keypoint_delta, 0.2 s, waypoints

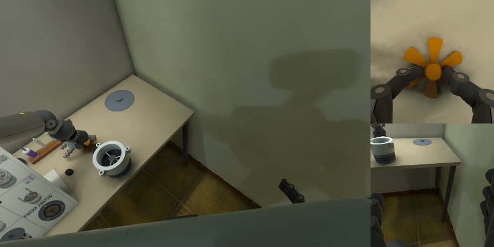R 261 547 87, -64 23 73, 73 -10 67, 126, tips 0 -75 145, 23 74 147, 0 74 147, -23 74 147. L -499 747 396, -14 96 26, 88 0 47, 22, tips 0 22 145, 23 -103 129, 0 -18 147, -23 -101 131. Base. Camera 774, 0 82 57, 100 0 0

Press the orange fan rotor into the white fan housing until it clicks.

R500500500 L500500501484499491514499507t500499500i500500500m500504500r500498498 B500500500
